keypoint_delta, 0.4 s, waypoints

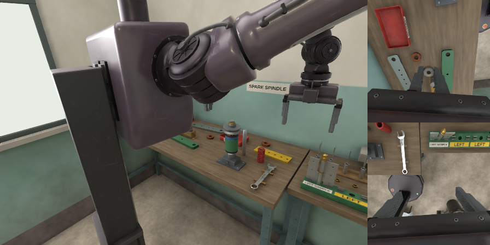R 353 244 523, 0 100 0, 77 0 -64, 110. L 113 328 1004, -3 100 8, -86 1 -52, 20. Base. Camera 561, -3 37 93, 100 8 0

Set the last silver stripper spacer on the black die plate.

R499500500 L411530619514498497468500489 B500500500
